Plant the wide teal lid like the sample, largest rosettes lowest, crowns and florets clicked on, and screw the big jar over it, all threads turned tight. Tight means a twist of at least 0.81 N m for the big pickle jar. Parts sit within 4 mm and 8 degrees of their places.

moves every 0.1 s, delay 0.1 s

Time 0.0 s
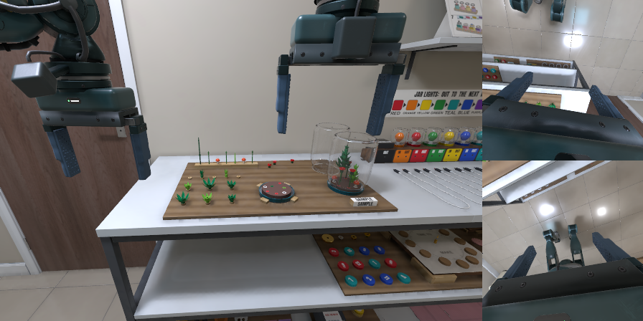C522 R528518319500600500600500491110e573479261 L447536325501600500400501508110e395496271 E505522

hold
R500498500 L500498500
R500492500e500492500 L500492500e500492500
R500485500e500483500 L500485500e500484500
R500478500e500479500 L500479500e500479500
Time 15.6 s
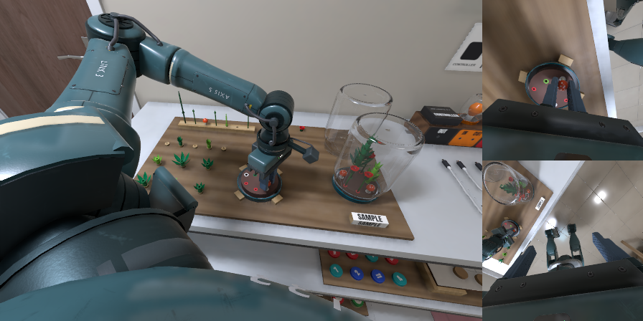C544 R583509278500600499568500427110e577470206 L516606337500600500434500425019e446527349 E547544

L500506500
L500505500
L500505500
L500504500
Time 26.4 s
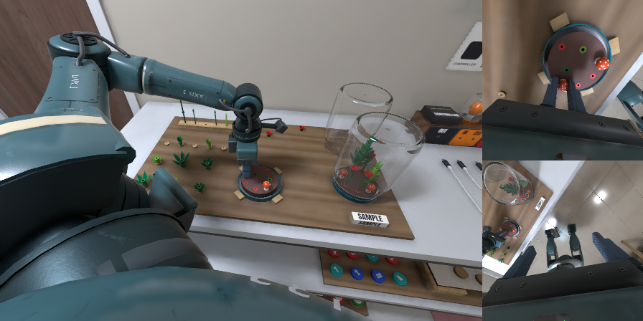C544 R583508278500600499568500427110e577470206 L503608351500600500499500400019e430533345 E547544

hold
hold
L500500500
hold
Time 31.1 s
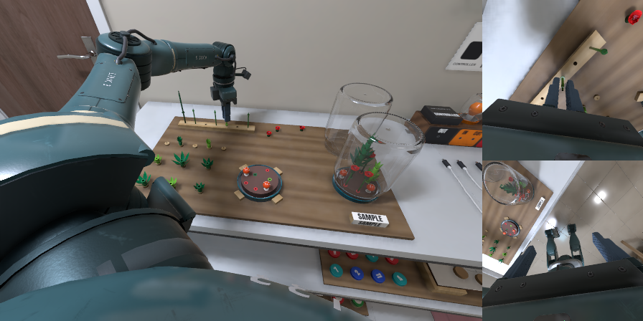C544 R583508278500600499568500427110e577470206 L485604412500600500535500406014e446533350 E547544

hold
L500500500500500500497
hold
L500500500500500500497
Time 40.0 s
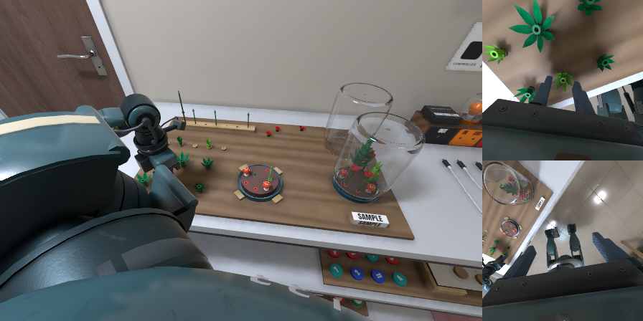C544 R583508278500600499568500427110e577470206 L449609341500600500571500429039e390557293 E547544

hold
hold
L500498500
L500497500
hold
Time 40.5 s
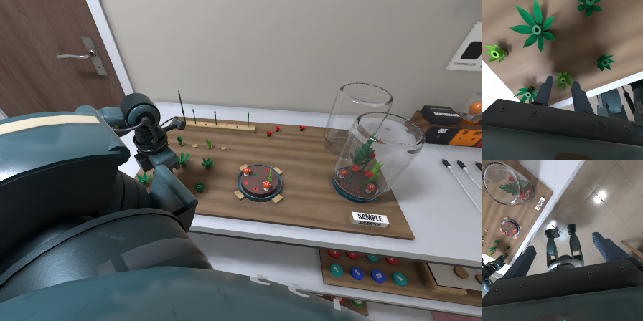C544 R583508278500600499568500427110e577470206 L449608341500600500571500429037e390557293 E547544

hold
L500499500
L500495500
L500490500
L505487500
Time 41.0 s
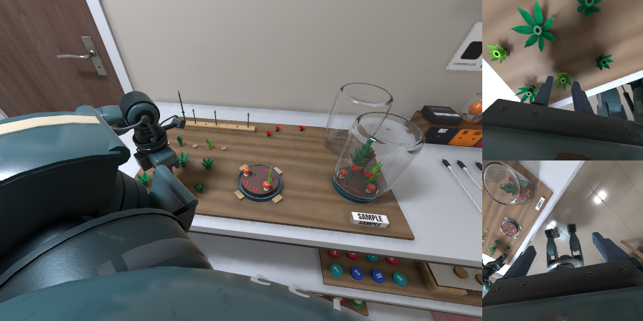C544 R583508278500600499568500427110e577470206 L449607341500600500571500429037e390556294 E547544

L512486501
L526483501500498501500
L539481501500497501500e515491545
L546482501500497500500e521486551
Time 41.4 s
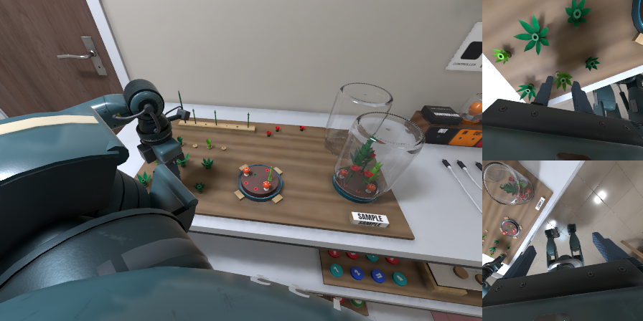C544 R583508278500600499568500427110e577470206 L455601341500600500571500430037e392554301 E547544

L547484501500497500500e525480551
L548485501500497500500
L549486502500496500500
L550488501500496499500
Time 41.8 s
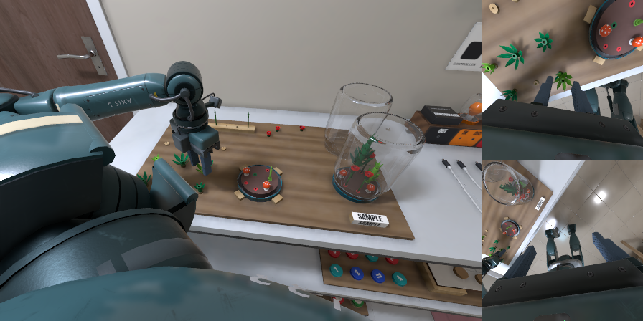C544 R583508278500600499568500427110e577470206 L479593342499600500575501434037e408542329 E547544

L549489501500497499500
L550490502500497500500
L550491502500497500500
L548494502500497499500
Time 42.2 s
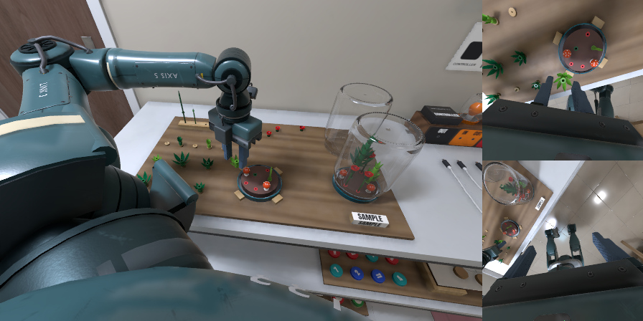C544 R583508278500600499568500427110e577470206 L499588342499600500578501437037e424532341 E547544

L543497502500497499500e544479514
L532502501e533486509
L518505501500499499500
L507504500
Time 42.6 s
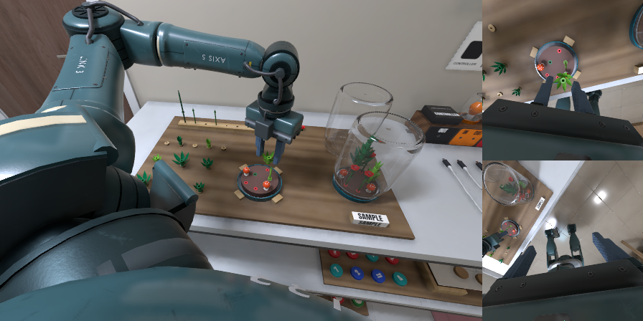C544 R583508278500600500568500427110e577470206 L517587343499600500580501441037e442523348 E547544

L501501500500500500500
L500500500
hold
hold
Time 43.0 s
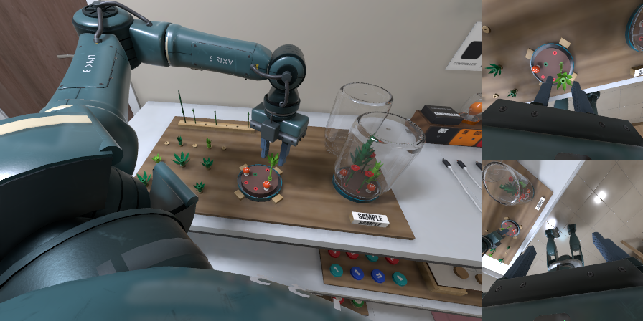C544 R583508278500600499568500427110e577470206 L519588343500600500581500441037e444523348 E547544

L500502502
L500504503
L499504504
L499504504
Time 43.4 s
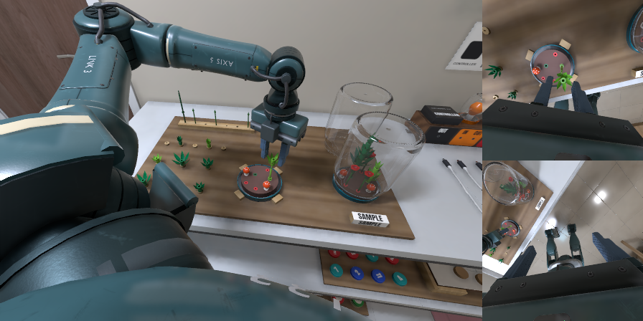C544 R583508278500600499568500427110e577470206 L519589344500600500581500441037e444524348 E547544

L500505503
L500505502
L500505500
L500504500
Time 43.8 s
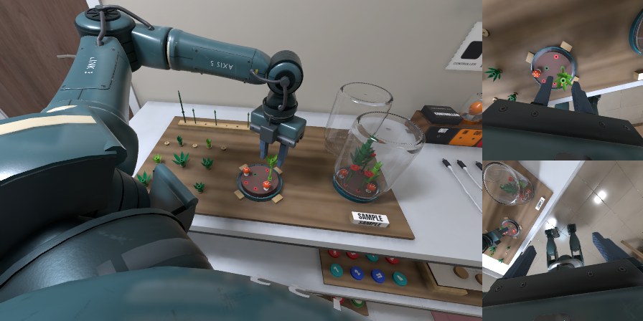C544 R583508278500600499568500427110e577470206 L519591345500600500581500441037e444525349 E547544

L500503500
L500504500
L500505500
L500505500
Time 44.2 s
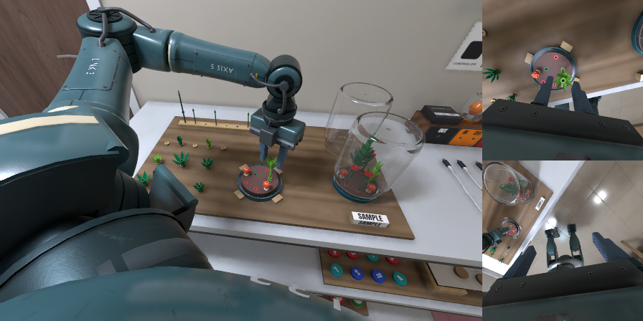C544 R583508278500600499568500427110e577470206 L519593345500600500581500441037e444525349 E547544

L500505500
L500504500
hold
hold
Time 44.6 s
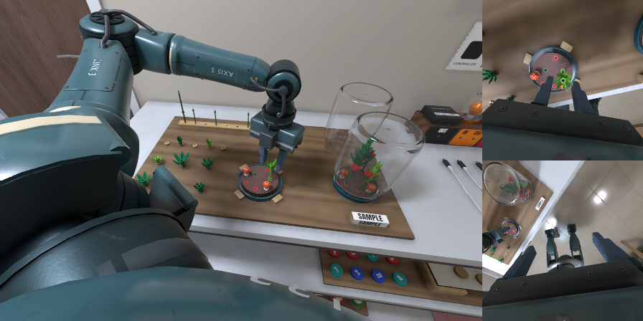C544 R583508278500600499568500427110e577470206 L519595345500600500581500441037e445526349 E547544

hold
L500505500
L500510500
L500513500
L500514499
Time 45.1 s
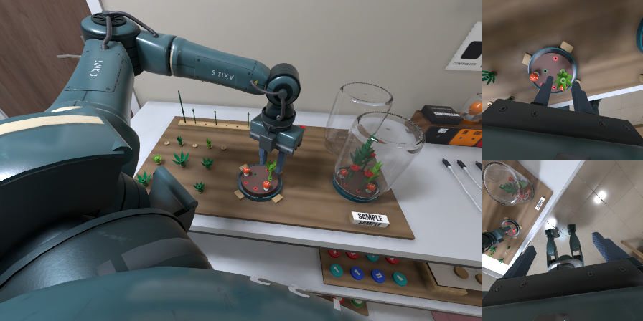C544 R583508278500600499568500427110e577470206 L519597345500600500581500441037e445527349 E547544

L500512499
L500509500
L500506500
L500503500500500500512
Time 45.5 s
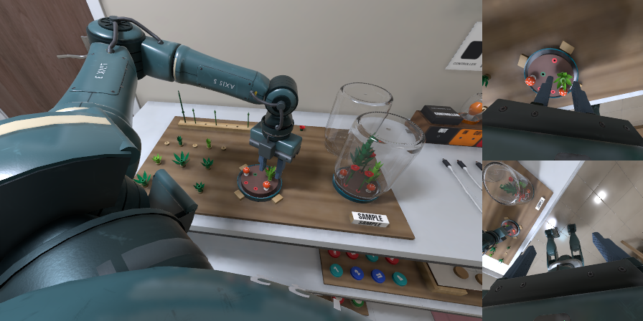C544 R583508278500600499568500427110e577470206 L519603344500600500581500441037e446529350 E547544

hold
hold
hold
L500499500
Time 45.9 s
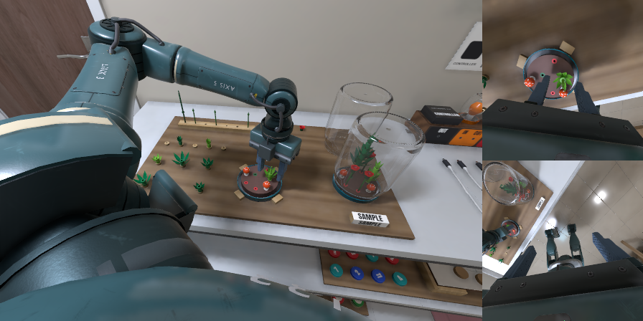C544 R583508278500600499568500427110e577470206 L519603344500600500581500441049e446529350 E547544

L500493500
L498484501500500500492
L490473502
L481467504e475493492
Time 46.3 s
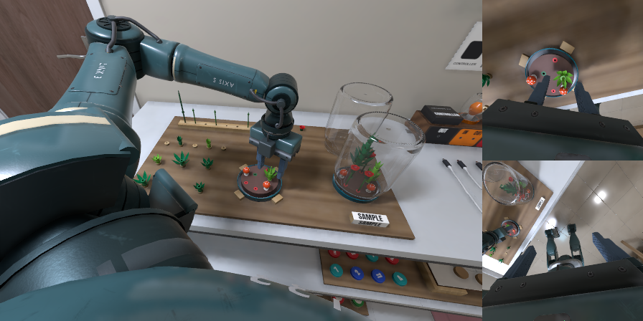C544 R583508278500600499568500427110e577470206 L518600345500600500581500441048e445528349 E547544

L470471507500501500500
L460479510
L456488511
L454494512500501500500
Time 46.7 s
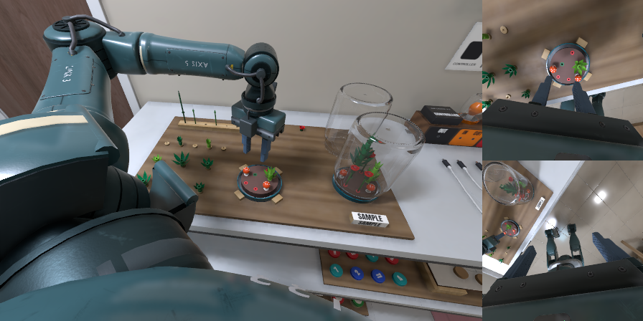C544 R583508278500600499568500427110e577470206 L506587348500600500580500440041e430529344 E547544

L453499512
L453502512
L454505512500501501500
L454507513
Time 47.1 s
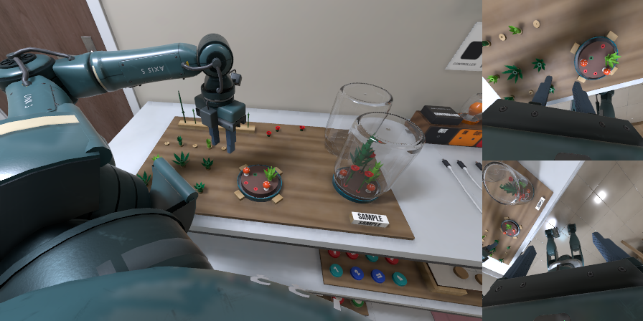C544 R583508278500600499568500427110e577470206 L485586353501600500580499440041e412539333 E547544

L453509513500501500500e474525468
L454510512e479525469
L455512512e483520471
L455514512e484510472
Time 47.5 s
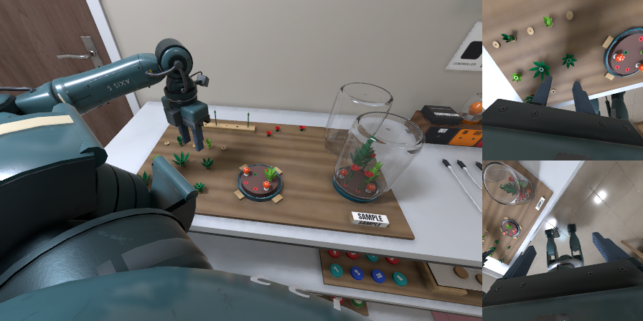C544 R583508278500600500568500427110e577470206 L464590358501600500579499438041e401549319 E547544

L455516512500501501500e485504473
L457517512
L460519511501501500500
L466521509
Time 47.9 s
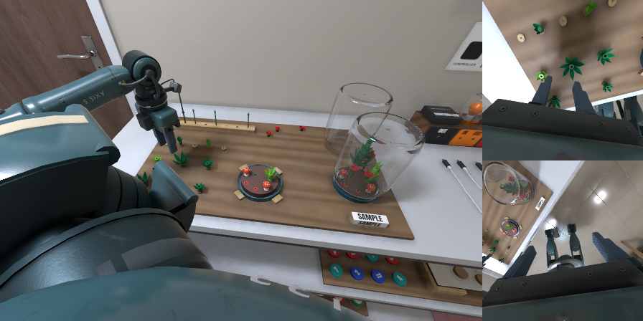C544 R583508278500600499568500427110e577470206 L444597364500600499578499438041e395553308 E547544

L477519506
L488514503
L496507502
hold
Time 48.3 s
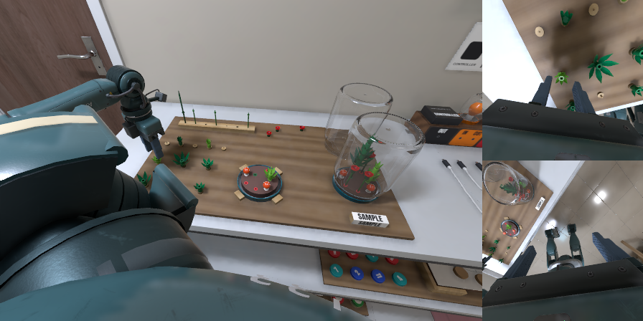C544 R583508278500600499568500427110e577470206 L433604366500600500578500437041e393554302 E547544

hold
hold
L500504500e501504500
L500508500
L500509500
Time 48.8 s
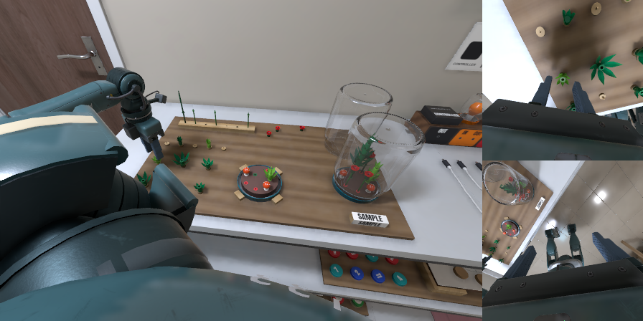C544 R583508278500600499568500427110e577470206 L433606366500600500578500437041e393554303 E547544

L500509500
L500507500
L500504501
L500502500
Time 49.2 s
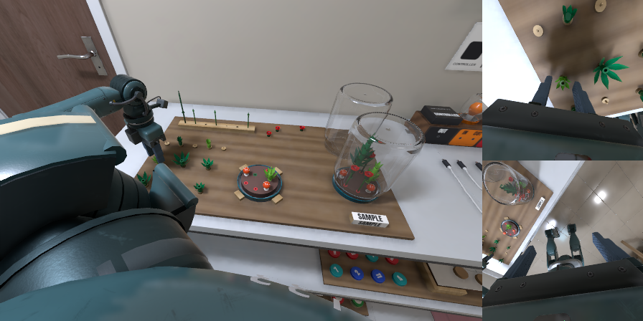C544 R583508278500600499568500427110e577470206 L433609366500600500578500437041e393554302 E547544

hold
hold
L500500500500500500487
hold
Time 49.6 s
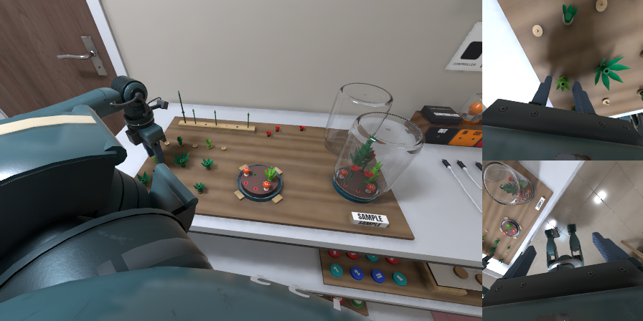C544 R583508278500600499568500427110e577470206 L433610366500600500578500437041e393554302 E547544

hold
hold
L500499500
L500491500500500500496
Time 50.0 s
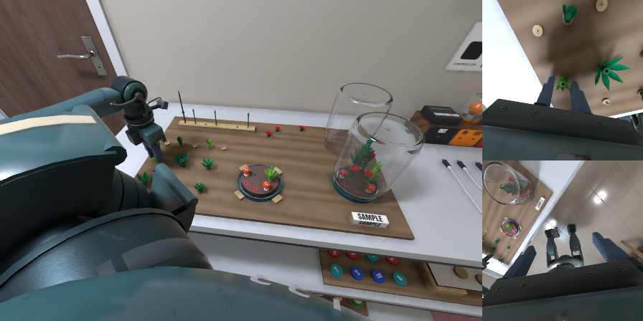C544 R583508278500600499568500427110e577470206 L433610366500600500578500437031e393554302 E547544

L502482499
L515475496e503499507
L529471493e506497515
L539473490e508495520
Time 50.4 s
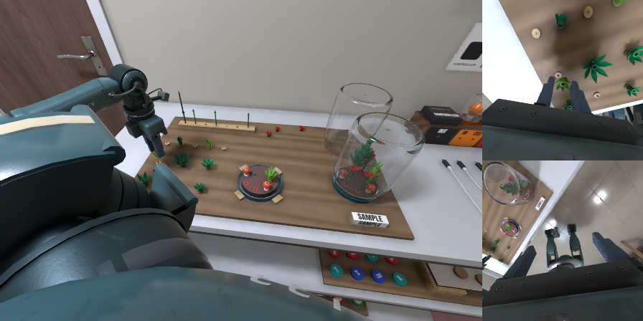C544 R583508278500600499568500427110e577470206 L438601365500600500578500437031e393554303 E547544

L544479488e510494523
L547484488e513490527
L548487487499500500500e517486531
L549489487e519484532
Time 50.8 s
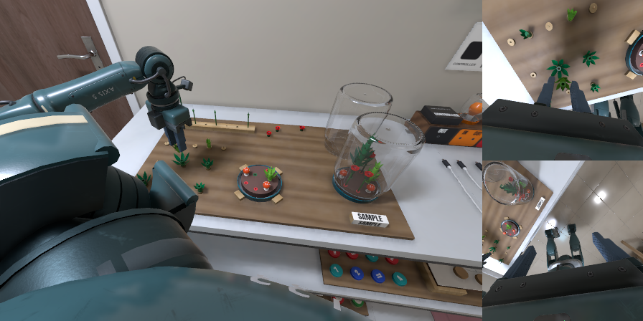C544 R583508278500600499568500427110e577470206 L457593360500600500578500437031e397551313 E547544

L549490488e523482533
L549492487
L550493488
L549495487
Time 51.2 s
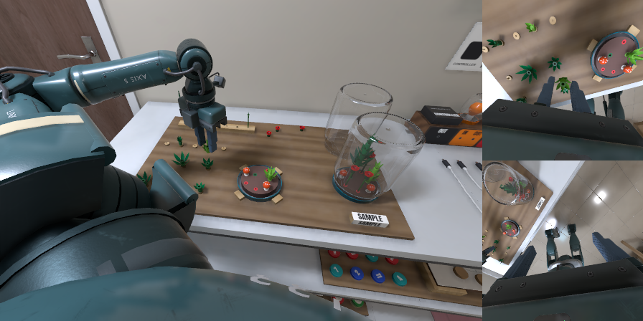C544 R583508278500600499568500427110e577470206 L479588355500600500578500437031e407543328 E547544

L549495488
L549496488
L549498488500500500500
L548501489e545479520
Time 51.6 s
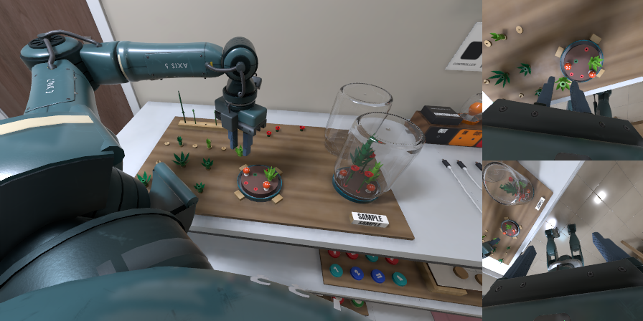C544 R583508278500600499568500427110e577470206 L501587349500600500578500437031e424533341 E547544

L543503490e543483515
L531505493
L517507496
L506505499
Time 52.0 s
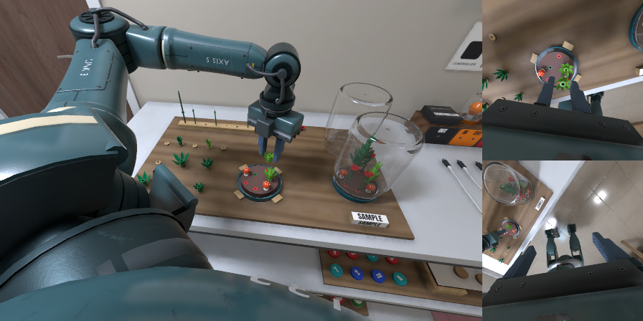C544 R583508278500600499568500427110e577470206 L518588345499600500578500437031e442525348 E547544

hold
L500500500
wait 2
L501501501
L501503501
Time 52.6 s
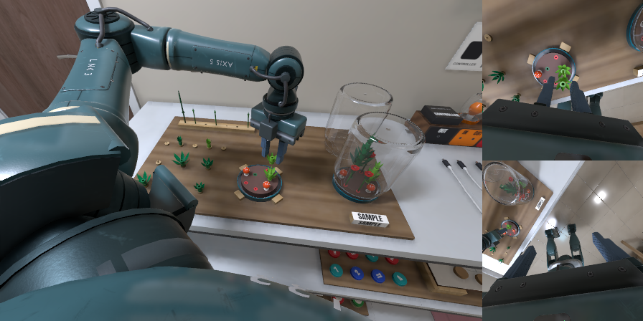C544 R583508278500600499568500427110e577470206 L519589345500600500578500437031e444526349 E547544

L501505501
L500505501
L500505500
L500506500
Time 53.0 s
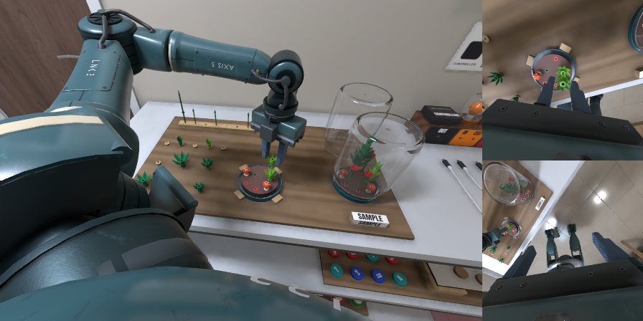C544 R583508278500600499568500427110e577470206 L519591346500600500578500437031e444526349 E547544

L500506500
L500505500
L500504500
L500504500
